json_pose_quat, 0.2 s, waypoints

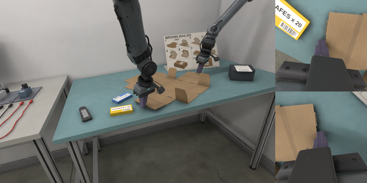R 376 -284 24, 23 0 -97, 9 -100 2, 0. L 372 296 22, 23 0 -97, -7 -100 -2, 0. Base. Camera -117 733 408, 69 -58 -43, -68 -73 -10
{"right": {"position": [0.376, -0.284, 0.024], "rotation": [0.004, 0.992, 0.043, 0.118], "gripper": 0.000}, "left": {"position": [0.372, 0.296, 0.022], "rotation": [0.005, -0.993, 0.037, -0.116], "gripper": 0.000}, "base": [0.000, 0.000, 0.000]}

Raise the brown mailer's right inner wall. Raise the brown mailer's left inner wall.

{"right": {"position": [0.375, -0.279, 0.043], "rotation": [-0.044, 0.990, -0.011, 0.136]}, "left": {"position": [0.372, 0.291, 0.042], "rotation": [-0.042, -0.990, -0.021, -0.132], "gripper": 0.001}}
